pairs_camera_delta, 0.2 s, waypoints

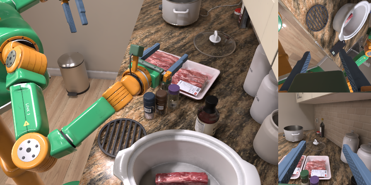R 86 -112 667, 59 -53 61, 81 42 -41, 80. L -197 -219 772, 27 96 5, 68 -15 -72, 62. Camera 716, -3 -74 -67

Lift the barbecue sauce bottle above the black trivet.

R: position x=+12 y=+11 z=+13 rotation rx=-0.6 ry=+3.8 rz=+2.5 | L: position x=+3 y=+7 z=+0 rotation rx=+2.8 ry=+5.2 rz=+0.8
